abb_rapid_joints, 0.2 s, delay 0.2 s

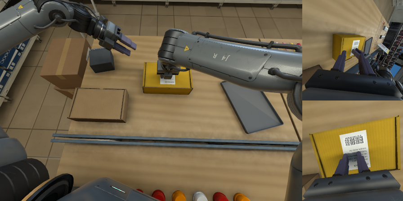R joints 118 -6 -127 81 -49 20 -17, 556 66 953, 23 7 -97, 31 -95 0, 28. L joints 104 65 -101 97 -47 34 -25, 563 246 1057, 24 -73 -64, 19 -62 76, 40. Torso joints 360. Base. Camera 213 19 1467, 34 12 -93, 34 -94 0
T_ROB_R: MoveAbsJ [117.9,-6.5,-126.6,81.0,-49.4,19.8,-16.9], vmax, fine, tool0;
T_ROB_R: g_MoveTo 27.5;
T_ROB_L: MoveAbsJ [103.8,65.2,-100.6,97.1,-46.7,34.2,-24.6], vmax, fine, tool0;
T_ROB_L: g_MoveTo 40.0;
Set_torso [359.9];
Set_base [0.0,0.0,0.0];

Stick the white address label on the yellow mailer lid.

T_ROB_R: MoveAbsJ [117.9,-6.2,-127.7,77.8,-49.4,22.0,-19.7], vmax, fine, tool0;
T_ROB_R: g_MoveTo 27.6;
T_ROB_L: MoveAbsJ [103.8,65.0,-100.6,96.8,-46.8,34.4,-24.8], vmax, fine, tool0;
Set_base [0.1,0.1,0.0];
